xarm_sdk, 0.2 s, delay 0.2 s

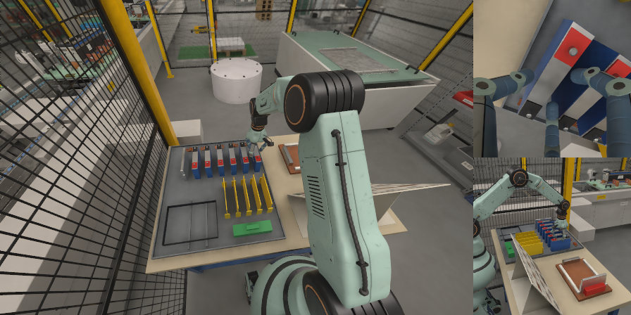R 572 34 104, 0 1 -100, 0 100 1, 51, tips 0 -33 146, 29 17 146, -29 17 146. Base. Camera 44 199 705, 63 -9 -77, -14 -99 0
arm.set_servo_cartesian([571.7, 34.2, 103.6, 179.7, 0.1, -179.7])
arm.set_gripper_position(308)
arm.move_thumb(0.0, -33.4, 146.1)
arm.move_index(29.3, 17.2, 146.1)
arm.move_middle(-29.2, 17.0, 146.4)
base.move(0.0, 0.0, 0.0)

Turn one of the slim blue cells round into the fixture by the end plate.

arm.set_servo_cartesian([571.6, 34.0, 88.6, 179.4, 0.2, -179.9])
arm.move_thumb(0.0, -33.5, 146.1)
arm.move_middle(-29.3, 17.1, 146.3)
base.move(-0.1, 0.0, 0.0)
